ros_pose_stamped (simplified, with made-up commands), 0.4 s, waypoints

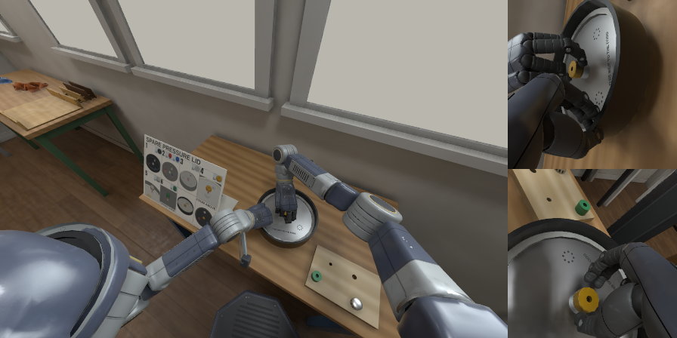R 451 -36 949, 0 0 -100, -96 -29 0, 39, tips 15 19 124, 24 73 125, 7 74 125, -10 40 66, -22 39 59. L 392 66 943, 36 21 -91, -50 87 0, 0, tips 14 -40 124, 23 -54 125, 7 -53 125, -10 -43 56, -22 -42 51. Base. Camera 110 19 1558, 65 15 -74, 23 -97 0
right_pose: {position: {x: 0.4506, y: -0.0361, z: 0.9485}, orientation: {x: 0.804, y: -0.594, z: 0.000, w: 0.001}}
right_gripper: {position: 0.0392}
right_thumb: {thumb_x: 0.0147, thumb_y: 0.0195, thumb_z: 0.1242}
right_index: {index_x: 0.0240, index_y: 0.0734, index_z: 0.1250}
right_middle: {middle_x: 0.0066, middle_y: 0.0739, middle_z: 0.1249}
right_ring: {ring_x: -0.0099, ring_y: 0.0402, ring_z: 0.0661}
right_little: {little_x: -0.0216, little_y: 0.0390, little_z: 0.0591}
left_pose: {position: {x: 0.3924, y: 0.0664, z: 0.9431}, orientation: {x: -0.253, y: 0.943, z: 0.056, w: 0.207}}
left_gripper: {position: 0.0000}
left_thumb: {thumb_x: 0.0144, thumb_y: -0.0401, thumb_z: 0.1237}
left_index: {index_x: 0.0229, index_y: -0.0543, index_z: 0.1249}
left_middle: {middle_x: 0.0065, middle_y: -0.0530, middle_z: 0.1250}
left_ring: {ring_x: -0.0102, ring_y: -0.0428, ring_z: 0.0559}
left_little: {little_x: -0.0220, little_y: -0.0417, little_z: 0.0508}
base: {forward: 0.0000, left: 0.0000, turn_left: 0.000}

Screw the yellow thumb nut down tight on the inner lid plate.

right_pose: {position: {x: 0.4519, y: -0.0351, z: 0.9476}, orientation: {x: 0.795, y: -0.607, z: 0.001, w: -0.002}}
right_gripper: {position: 0.0108}
right_thumb: {thumb_x: 0.0151, thumb_y: 0.0291, thumb_z: 0.1238}
right_index: {index_x: 0.0235, index_y: 0.0657, index_z: 0.1251}
right_middle: {middle_x: 0.0066, middle_y: 0.0661, middle_z: 0.1250}
right_ring: {ring_x: -0.0100, ring_y: 0.0399, ring_z: 0.0652}
right_little: {little_x: -0.0213, little_y: 0.0383, little_z: 0.0591}
left_pose: {position: {x: 0.3924, y: 0.0662, z: 0.9433}, orientation: {x: -0.253, y: 0.943, z: 0.057, w: 0.207}}
left_thumb: {thumb_x: 0.0150, thumb_y: -0.0583, thumb_z: 0.1160}
left_index: {index_x: 0.0216, index_y: -0.0476, index_z: 0.1224}
left_middle: {middle_x: 0.0048, middle_y: -0.0433, middle_z: 0.1195}
left_ring: {ring_x: -0.0106, ring_y: -0.0423, ring_z: 0.0557}
left_little: {little_x: -0.0213, little_y: -0.0409, little_z: 0.0512}
base: {forward: 0.0001, left: 0.0001, turn_left: 0.000}
